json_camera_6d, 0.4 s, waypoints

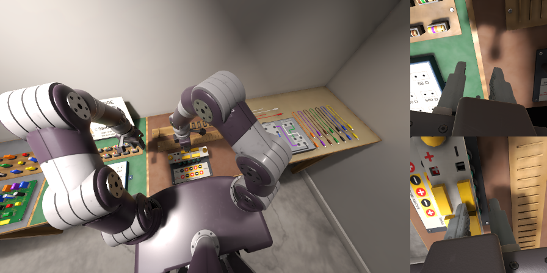R -97 52 716, 0 52 85, -24 -83 51, 28. L -337 48 696, 0 53 85, 99 10 -6, 33. Base. Camera 754, 0 -52 -85
{"right": {"position": [-0.097, 0.052, 0.716], "rotation": [-0.971, 0.202, -0.124, -0.237, -0.827, 0.510], "gripper": 0.028}, "left": {"position": [-0.337, 0.048, 0.696], "rotation": [0.116, -0.842, 0.526, 0.993, 0.098, -0.062], "gripper": 0.033}, "base": [0.000, 0.000, 0.000]}

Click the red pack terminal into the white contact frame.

{"right": {"position": [-0.008, -0.054, 0.798], "rotation": [-0.965, 0.225, -0.138, -0.264, -0.820, 0.507], "gripper": 0.028}, "left": {"position": [-0.337, 0.048, 0.697], "rotation": [0.116, -0.842, 0.527, 0.993, 0.098, -0.062], "gripper": 0.033}, "base": [0.000, 0.000, 0.000]}
